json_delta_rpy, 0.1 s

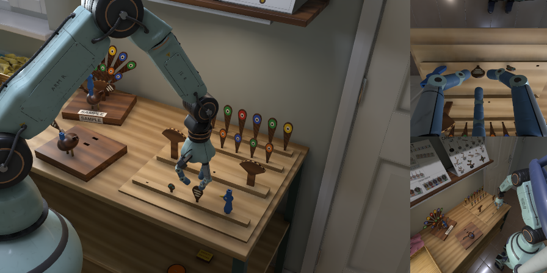R 407 -244 108, -2 1 -100, 50 86 0, 36, tips 0 -26 147, 23 13 146, -23 14 147. Base. Camera -460 -699 919, 74 37 -56, 47 -88 3

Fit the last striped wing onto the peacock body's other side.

{"arm": {"position": {"x": 0.0, "y": -1.5, "z": -4.1}, "grip": 0.21, "thumb": {"thumb_x": 0.0, "thumb_y": 6.0, "thumb_z": 0.0}, "index": {"index_x": -3.6, "index_y": -1.6, "index_z": 0.0}, "middle": {"middle_x": 5.6, "middle_y": -2.6, "middle_z": -0.1}}}
